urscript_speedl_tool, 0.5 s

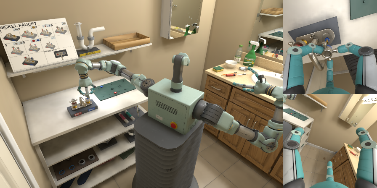R 628 567 1035, -52 9 85, 85 4 52, 142, tips 0 -82 147, 71 41 147, -71 41 147. L -397 740 1153, 1 100 0, 66 -1 75, 38, tips 0 30 132, 23 -13 132, -22 -13 132. Base. Camera 861, -1 54 84, 100 1 0

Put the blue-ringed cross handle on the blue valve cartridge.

speedl(in_tool([0.000, 0.000, 0.000, 0.00, 0.00, 0.00]), a=5) # right
rq_move(0) # right
set_thumb([0.000, 0.000, 0.000]) # right
set_index([0.000, 0.000, 0.000]) # right
set_middle([0.000, 0.000, 0.000]) # right
speedl(in_tool([0.016, 0.008, 0.037, 0.00, -0.01, -0.01]), a=5) # left
rq_move(213) # left
set_thumb([0.000, -0.001, -0.003]) # left
set_index([0.000, 0.000, 0.000]) # left
set_middle([-0.001, -0.003, 0.001]) # left
set_base([0.000, 0.000, 0.000])
